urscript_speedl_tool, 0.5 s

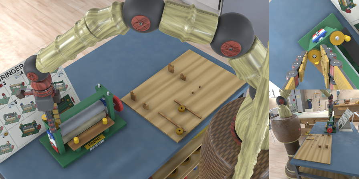R -332 1058 870, 0 100 1, -7 -1 100, 28. Base. Camera 2110, -3 71 70, 100 4 0

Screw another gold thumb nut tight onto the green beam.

speedl(in_tool([0.000, -0.001, -0.003, 0.00, 0.00, -1.64]), a=5)
rq_move(186)
set_base([0.000, 0.000, 0.000])
